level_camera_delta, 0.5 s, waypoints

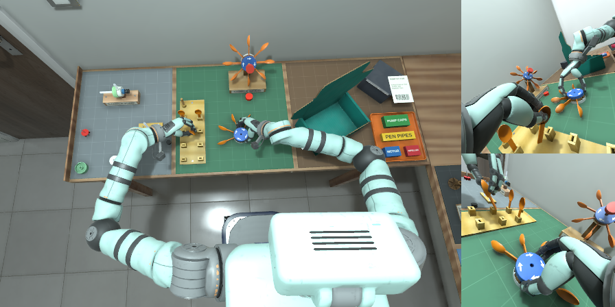R 45 937 339, -35 92 -17, -42 0 91, 49, tips 13 9 104, 18 72 105, 3 70 105. L -140 871 324, 56 83 3, -53 39 -75, 0, tips 13 -35 104, 18 -46 105, 4 -44 106. Base. Camera 967, 0 96 27, 100 0 0

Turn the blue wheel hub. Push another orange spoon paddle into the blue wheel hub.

R500500500500500500486t501512500i499492500m500495499 L533508478541542528501t501491497i500506498m500505498 B500500500
